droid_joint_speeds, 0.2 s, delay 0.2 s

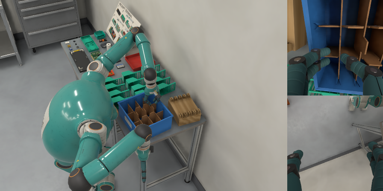R joints 106 124 -54 129 124 -100 -53, 299 -382 1042, -1 0 -100, 0 100 0, 126, tips 0 -75 146, 12 74 147, -12 74 147. L joints 135 68 -99 129 102 -75 109, 400 136 918, 8 5 -100, -92 -39 -10, 19, tips 0 19 145, 12 -17 146, -12 -18 146. Torso joints 394. Base. Camera 243 -1112 2201, 6 71 -70, 100 -8 0

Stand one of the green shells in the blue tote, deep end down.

[-0.02, 0.00, -0.03, 0.01, -0.02, 0.03, -0.02, 0.00, 0.000, 0.000, 0.000, 0.000, 0.000, 0.000, 0.000, 0.000, 0.000, -0.24, 0.82, 0.00, -0.12, -0.03, -0.10, -1.88, 0.85, 0.000, 0.000, 0.000, 0.000, 0.000, 0.000, 0.000, 0.000, 0.000, 0.008, 0.000, 0.000, 0.00]
